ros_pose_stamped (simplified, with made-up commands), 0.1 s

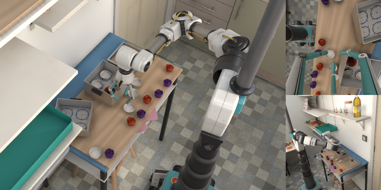R 449 -94 143, 0 0 -100, 87 -49 0, 45, tips 0 -29 200, 25 15 199, -25 15 199. Base. Camera 53 949 1640, 17 -58 -79, -92 -38 8
pose: {position: {x: 0.4486, y: -0.0940, z: 0.1434}, orientation: {x: 0.863, y: 0.505, z: 0.000, w: 0.002}}
gripper: {position: 0.0450}
thumb: {thumb_x: 0.0000, thumb_y: -0.0290, thumb_z: 0.1995}
index: {index_x: 0.0249, index_y: 0.0146, index_z: 0.1992}
middle: {middle_x: -0.0248, middle_y: 0.0147, middle_z: 0.1990}
base: {forward: 0.0000, left: 0.0000, turn_left: 0.000}

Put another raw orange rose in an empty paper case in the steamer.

pose: {position: {x: 0.4085, y: -0.0702, z: 0.0985}, orientation: {x: 0.812, y: 0.584, z: -0.002, w: 0.000}}
gripper: {position: 0.0451}
index: {index_x: 0.0247, index_y: 0.0140, index_z: 0.1991}
middle: {middle_x: -0.0249, middle_y: 0.0149, middle_z: 0.1990}
